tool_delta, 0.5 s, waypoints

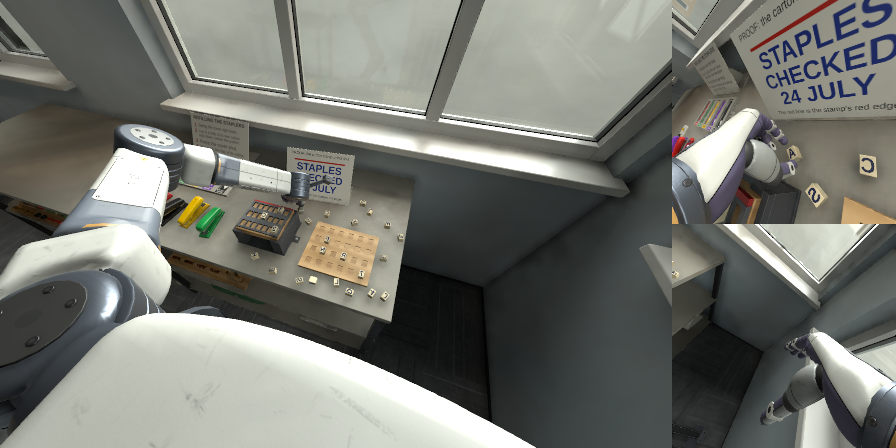R 548 369 23, 0 100 0, 38 0 93, 96, tips 15 -12 123, 21 106 124, 4 106 125, -13 107 122, -28 104 102. L -139 636 564, 0 100 0, 42 0 -91, 16, tips 15 -25 124, 15 -68 126, 7 -44 74, -10 -41 66, -21 -39 59. Base. Head 22 53. Camera 673, 0 80 60, 100 0 0

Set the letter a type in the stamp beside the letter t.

R500500500 L501500515500500499498t500498500i500503500m500501499r500500500l501500499 B500500500
